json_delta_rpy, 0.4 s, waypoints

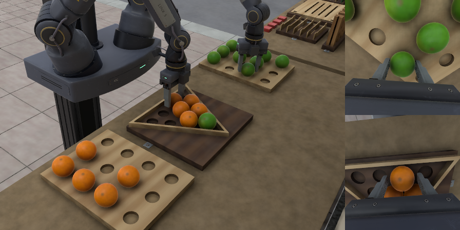R 369 8 50, 0 0 -100, -1 100 0, 66. L 459 380 48, 0 0 -100, 76 65 0, 57. Base. Camera 952 -806 701, -48 66 -58, 79 61 3

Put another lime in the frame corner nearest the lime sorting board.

{"right": {"position": {"x": -0.3, "y": -0.5, "z": 7.6}, "grip": 0.63}, "left": {"position": {"x": -0.1, "y": -1.7, "z": 8.7}, "rotation": {"roll": 0.1, "pitch": -0.1, "yaw": 0.0}, "grip": 0.48}, "base": {"forward": -0.1, "left": -0.1, "turn_left": 0.0}}
